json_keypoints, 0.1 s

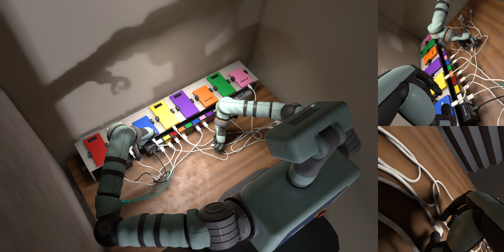R 416 -82 806, 15 26 -95, -86 51 0, 12, tips 14 21 91, 14 55 92, 5 37 62. L 473 228 1042, 9 2 -100, -26 97 0, 9, tips 15 -24 90, 14 -55 92, 5 -36 62. Base. Camera -86 446 2074, 44 -32 -84, -56 -83 2
{"right": {"points": [398.0, -112.6, 920.0, 430.1, -90.0, 805.5, 402.6, -73.5, 805.5], "thumb": [14.1, 21.4, 90.7], "index": [14.4, 55.5, 91.5], "middle": [5.1, 36.6, 62.4]}, "left": {"points": [462.7, 225.9, 1162.0, 469.3, 242.3, 1042.4, 476.8, 213.9, 1042.6], "thumb": [14.6, -23.7, 90.4], "index": [14.4, -55.2, 91.8], "middle": [5.5, -36.2, 62.5]}, "base": [0.0, 0.0, 0.000]}

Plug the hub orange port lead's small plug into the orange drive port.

{"right": {"points": [397.6, -112.2, 913.7, 429.4, -89.4, 799.2, 403.0, -73.6, 799.1], "thumb": [14.1, 21.4, 89.7], "index": [13.9, 54.3, 91.4], "middle": [5.1, 36.6, 62.9]}, "left": {"points": [462.5, 225.7, 1162.0, 469.2, 242.1, 1042.4, 476.6, 213.9, 1042.6], "thumb": [14.6, -23.3, 90.7], "index": [14.2, -54.9, 91.7], "middle": [5.5, -36.2, 62.7]}}
